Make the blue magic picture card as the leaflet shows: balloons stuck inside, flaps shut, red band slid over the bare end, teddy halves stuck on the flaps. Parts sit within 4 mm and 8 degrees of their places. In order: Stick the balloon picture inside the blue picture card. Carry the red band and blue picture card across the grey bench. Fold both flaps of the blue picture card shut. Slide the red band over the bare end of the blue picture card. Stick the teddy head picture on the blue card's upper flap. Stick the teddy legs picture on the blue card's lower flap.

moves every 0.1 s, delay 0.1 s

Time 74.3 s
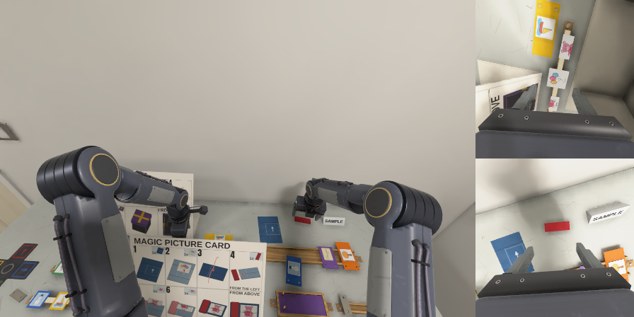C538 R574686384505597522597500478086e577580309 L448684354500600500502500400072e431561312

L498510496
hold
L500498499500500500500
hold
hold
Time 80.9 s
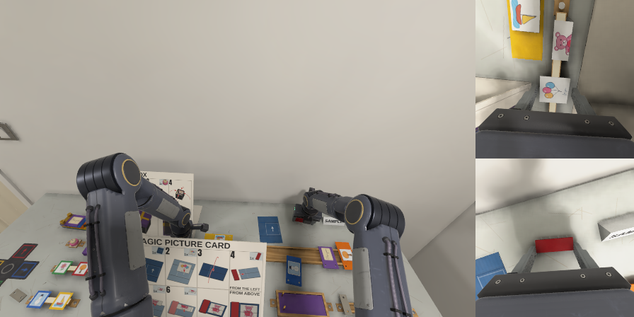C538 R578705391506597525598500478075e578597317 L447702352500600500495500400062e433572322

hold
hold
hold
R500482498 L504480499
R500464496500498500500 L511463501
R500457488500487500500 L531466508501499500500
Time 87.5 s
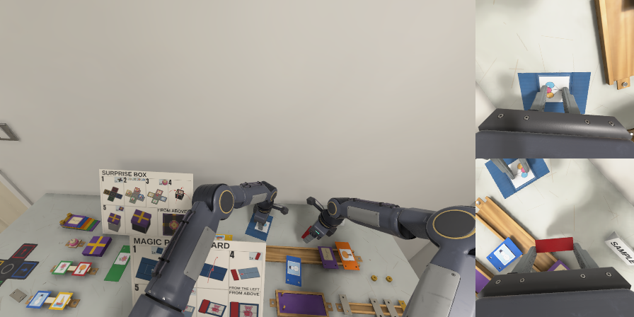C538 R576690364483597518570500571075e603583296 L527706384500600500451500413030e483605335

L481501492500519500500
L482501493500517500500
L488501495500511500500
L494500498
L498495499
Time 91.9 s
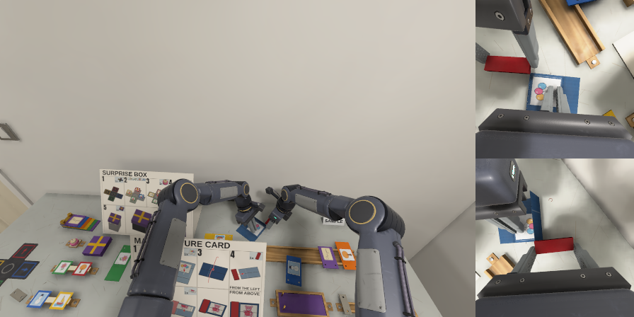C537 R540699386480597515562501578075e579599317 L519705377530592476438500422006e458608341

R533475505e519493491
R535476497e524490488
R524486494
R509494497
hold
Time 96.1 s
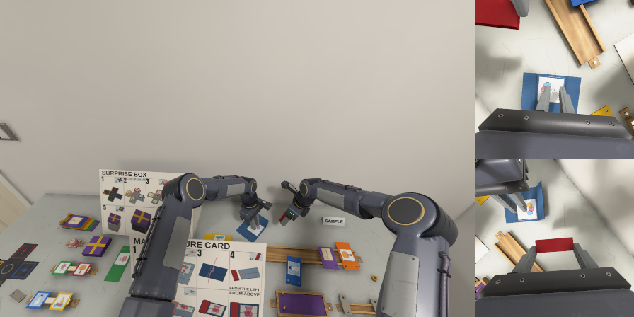C538 R554681378480597517563499577075e590586307 L521699379518597485437500422025e463601338

R506457465499505500500e511464466 L509488508514500516500
R506457465500505500500e509465463 L508492507514500516500
R506456464500505500500 L507495506514500516500
R505457464499505501500 L506497505513500516500
R505457464499505501500 L505499505513500516500
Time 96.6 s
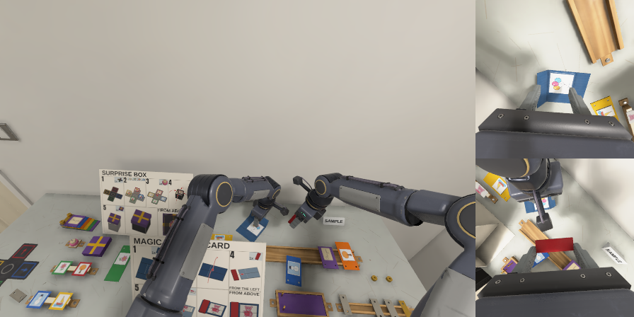C538 R557658360482597519570499571075e594565288 L525694383489599509437500422056e482593332

R505458464499505500500 L505500504513500516500
R505457463500505500500 L504502503513501516500
R505457463500505500500 L504507503513501515500
R505458464499504500500 L503513503511500513500
R505460466499504500500 L502521501507500508500
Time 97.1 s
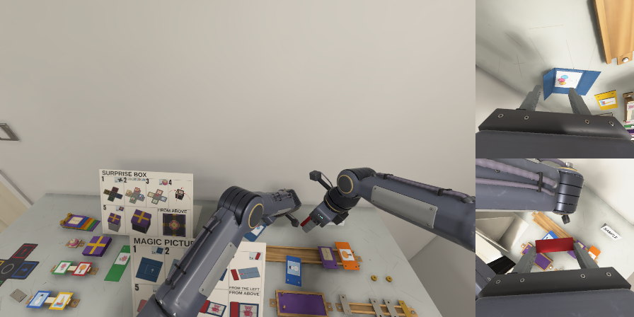C538 R561639343483596520576500565075e593550264 L527695386465589528437500423056e501598324

R504465470500504500500 L500524500
R501478481 L499516500
hold
R499499499 L499500500
L499500499500500500460
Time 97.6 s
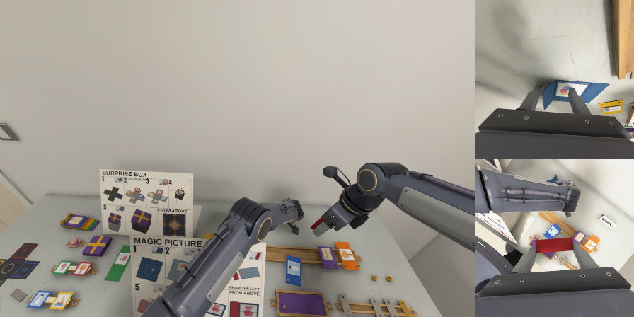C538 R563625332484597521579500561075e588544247 L528704386459585534437500423056e507607322

L499499499500500500460
L499499499500500500460
L499499499500500499460
L499500499500500499468
L499499499
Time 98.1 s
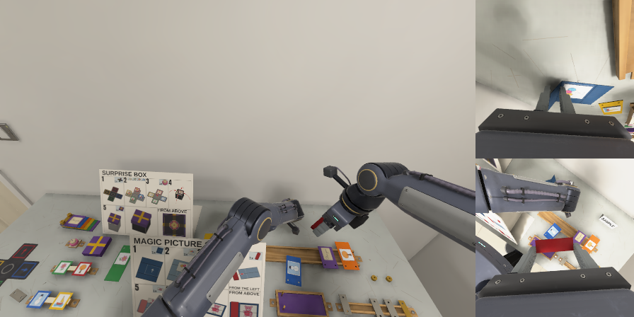C538 R563625332484597521579500561075e588544247 L528704386459585533437500423018e507607322

hold
hold
hold
hold
L499480500
L499459500
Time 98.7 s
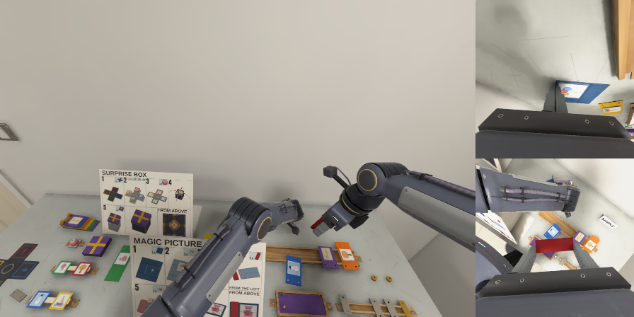C538 R563625332484597521579500561075e588544247 L528704386459585533437500423000e507607322

L497443499500499500500
L493444495500498501500
L482443490500493500500
L472446484500489500500
L462450479500486500500
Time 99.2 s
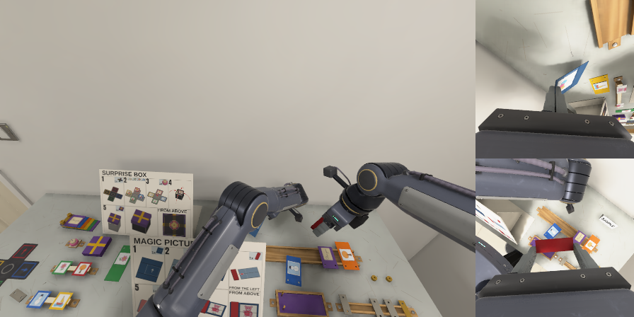C538 R563625332484597521579500561075e588544247 L525679384458585532440500420000e502587319

L457454476500484500500
L454455475500482500500
L454455474499482501500
L455455474499483501500
L456455475500483500500
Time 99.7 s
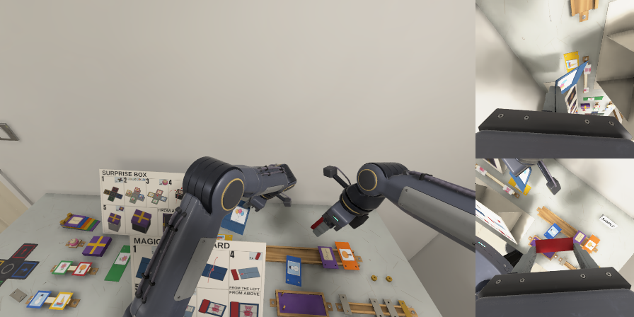C538 R563625332484597521579500561075e588544247 L504654373451585519464501407000e487565311

L455454474500482500500
L455455474499482501500
L455454474499482501500
L457456475500483501500
L459457476500483500500
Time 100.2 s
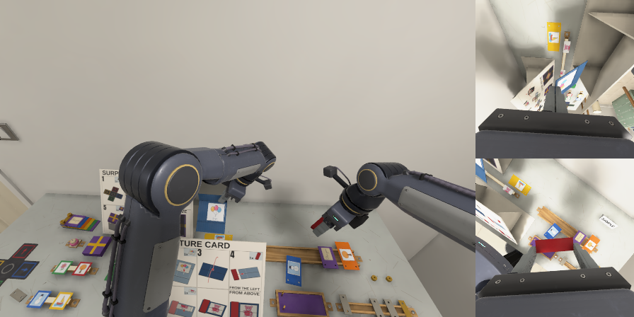C538 R563625332484597521579500561075e588544247 L483632360447585504493500400000e470550300

L464464479500485500500
L477476487
L491491494499497501500
L499499499499499501500
hold
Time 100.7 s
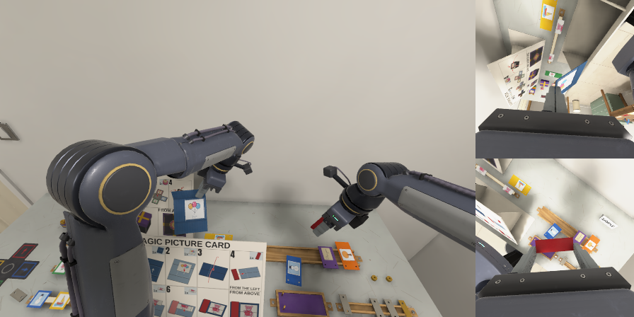C537 R563625332484597521579500561075e589544247 L469617352448585494512500401000e459544292

hold
L499499498
hold
hold
hold
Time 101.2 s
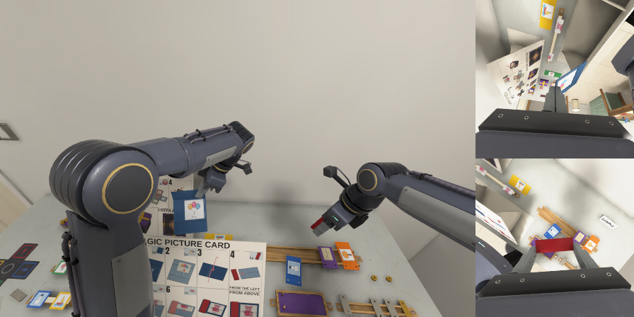C538 R563625332484597521579500561075e588544247 L469617352447585493513500401000e460544292

hold
hold
L500500499
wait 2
L500499499
hold
L500491499
L499478499
L499475499
L499485498
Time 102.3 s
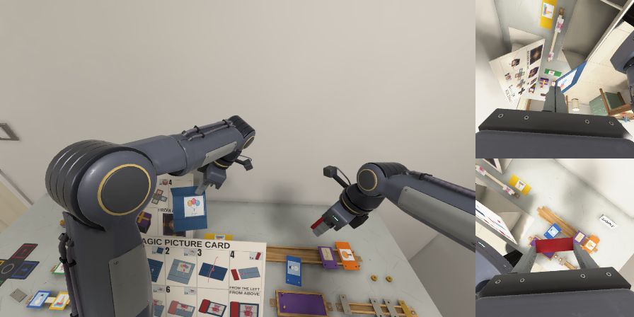C538 R563625332484597521579500561075e588544247 L469613352448585493513500401000e459544291

hold
hold
hold
B498502498
B491509492
B482520484
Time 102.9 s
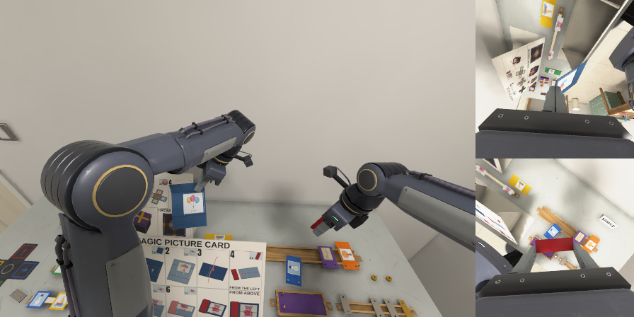C538 R563625332484597521579500561075e588544247 L469610351447585493513500401000e458543291

B473531476
B466540469
B461545465
B458548462
B458549461
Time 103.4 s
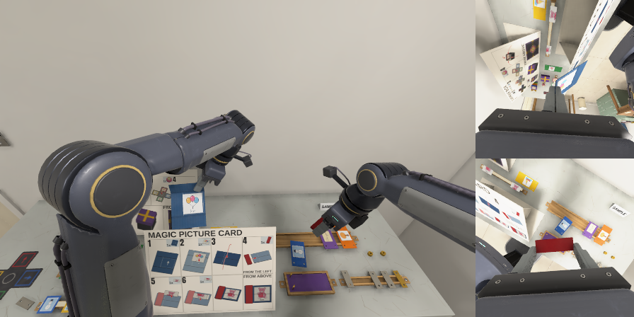C538 R562625332484597521579500561075e591544250 L469610351447585493513500401000e460543292

B460547463
B464542467
B469535472
B478525480
B487515488
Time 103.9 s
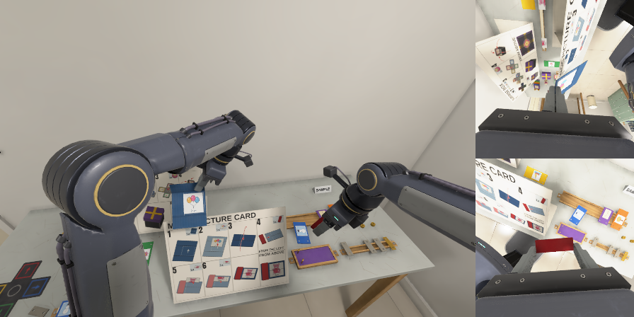C537 R563625332484597521579500561075e589544248 L469610352448585493513500401000e460544292

B494506494
B491506493
B480514485
R498498496500500500500 B467523476
B458531469
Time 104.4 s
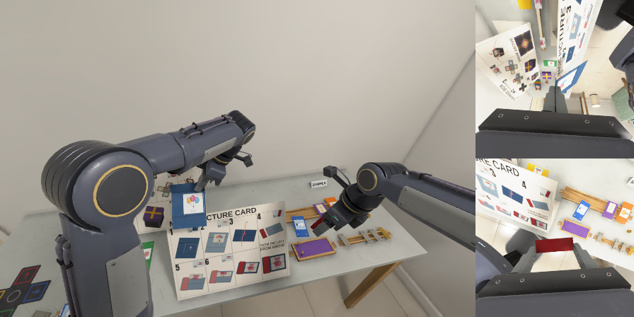C538 R562626331484597520579501561075e587544246 L468610351447585492513499401000e457543289

B451536464
B449538462
B449537462
B452535463
B455533466
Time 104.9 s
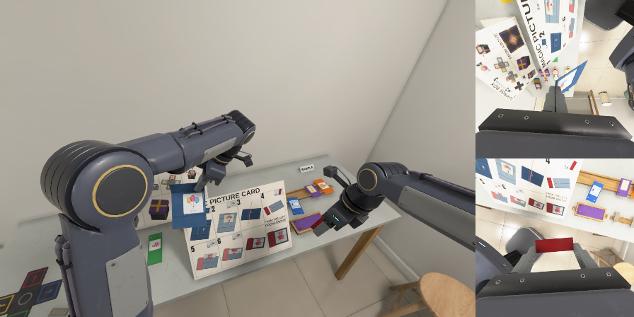C538 R563625332484597520579500561075e590544251 L469610352447585493513500401000e460543293

B464526473
B473519480
B485510488
B492505494
B488505492
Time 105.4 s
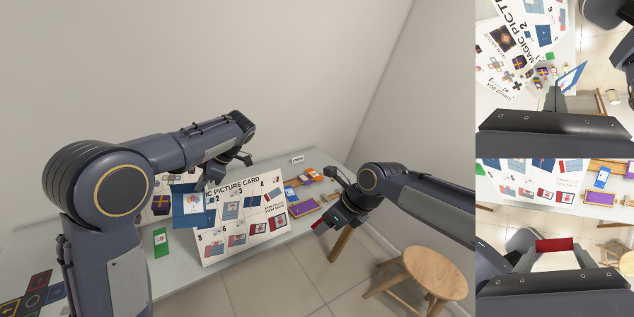C537 R563625332484597521579500561075e589544249 L469610352448585493513500401000e460544292

B476509485
B462515476
B452520469
B444525463
B441526460
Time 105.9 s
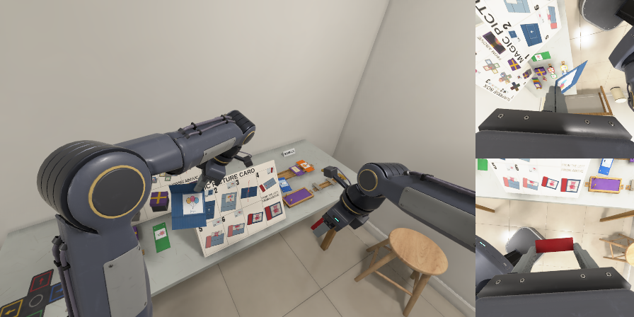C538 R562625331484597520579500561075e589544250 L469609351447585493513500401000e459543292

B442525461
B444524462
B450522466
B459517473
B469513480
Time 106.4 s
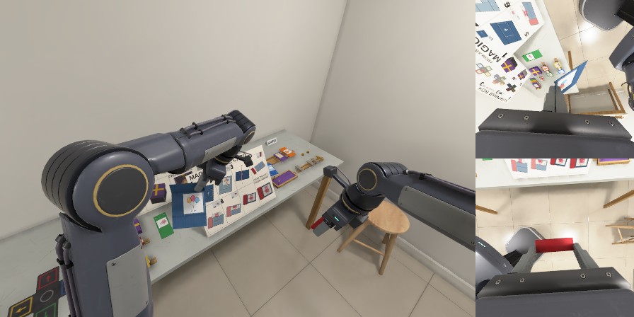C537 R563625332484597521579500561075e589544248 L469609352448585493513500401000e459544292

B483507489
hold
hold
hold
hold
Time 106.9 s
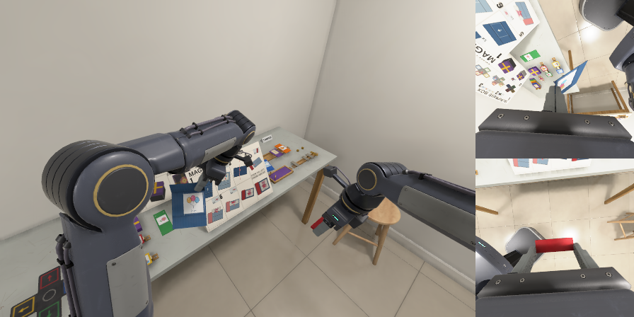C538 R563625332484597520579500561075e588544247 L469610352447585493513500401000e459543290

hold
hold
hold
hold
R482512502 L491513498500487500500
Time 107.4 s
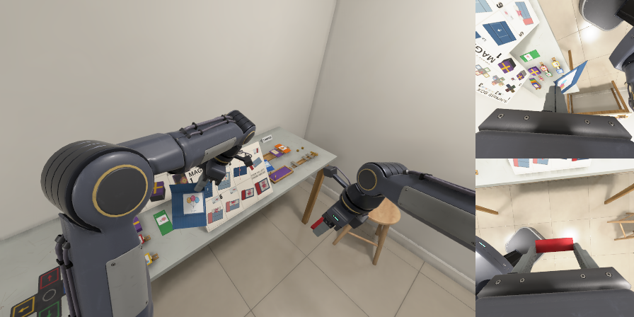C538 R563625332484597520579500561075e588544247 L469610352447585493513500401000e459543291

R465526505 L482527496500474500500
R452537508 L476538496500465500500
R449538509 L475539496500463500500
R448537508 L477538496500463500500
R447539508 L477538496500462500500
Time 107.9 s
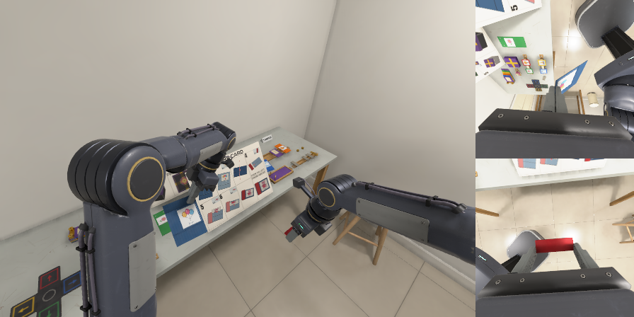C538 R546638335484597520579500561075e589547261 L461623350455585472553500415000e460547298

R448539508 L478538497501463500500
R450538508 L478538498501464500500
R450538508 L479538498500464500500
R449538509 L479537499500464499500
R449539508 L479538499501463500500
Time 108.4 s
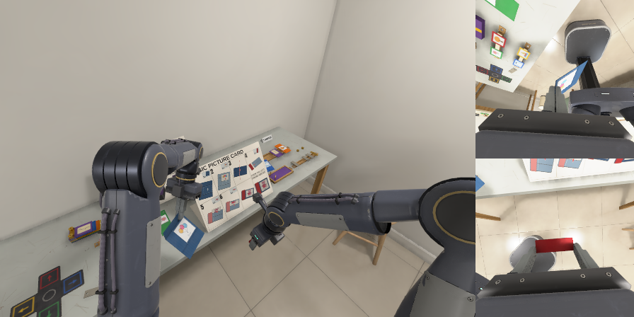C538 R520659339484597520579500561075e575554286 L450643349482585450594500467000e456555310

R449538508501500500500 L479538500501463500500
R450538508e451527532 L481538501500464500500
R449539509e450532529 L480539502500463500500
R451538509e452534524 L481540502501465500500
R453540508e452537520 L481542501501467500500
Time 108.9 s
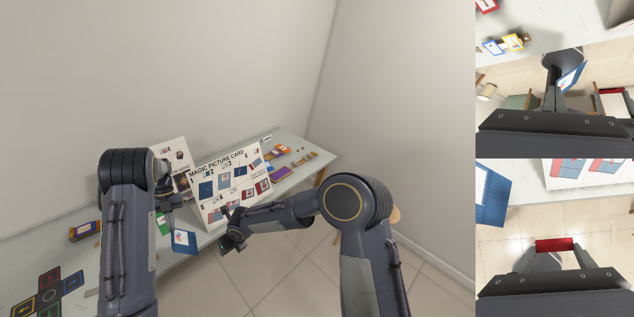C538 R491681344484597520579500561075e550567304 L438665350520584450593500537000e447565320

R466543505e460536516 L487543500501477500500
R481545503e470535513 L494541500500489500500
R494545501e478532511 L501526500500497500500
R500540500e483528509
R502524499e490517505
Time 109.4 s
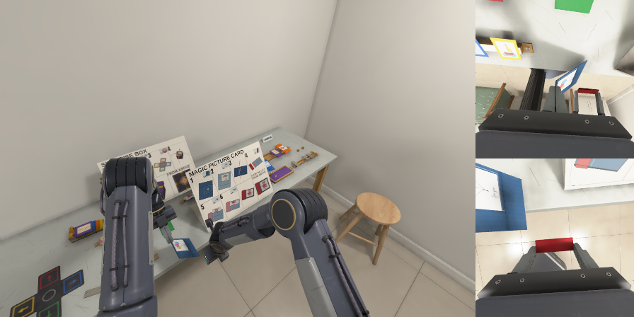C538 R478704346484597520579500561075e531584311 L434684350533584458579500562000e440577327

R501508499e497507502
Re501502501
hold
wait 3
R502499498 L502499499
hold
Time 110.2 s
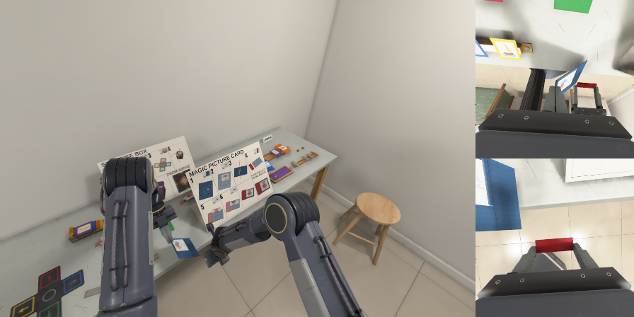C538 R478708346484597521579500561075e529589312 L434683350533585458579500561000e440577327

R502499499
hold
hold
L501514498
L500530498
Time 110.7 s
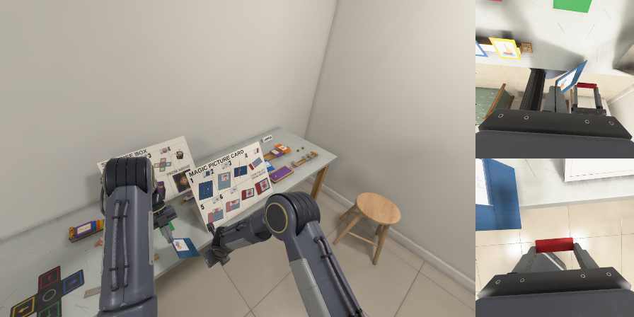C538 R479708346484597520579500561075e529588312 L434684351533585458579500561000e440577327

L500541499e500530516
L500540500
L501531499
L500520499501500501530
L501509499
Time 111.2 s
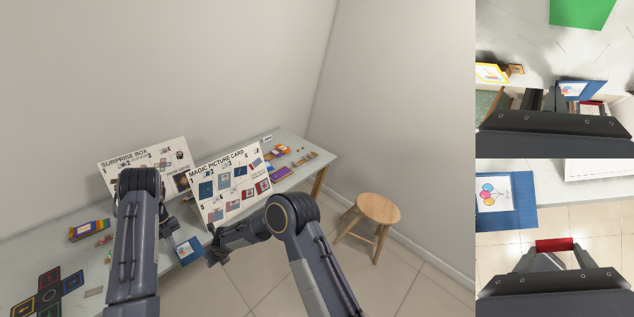C538 R479708346484597520579500561075e529588312 L434702350533584457579500561000e439589333

hold
hold
L500499499
hold
hold
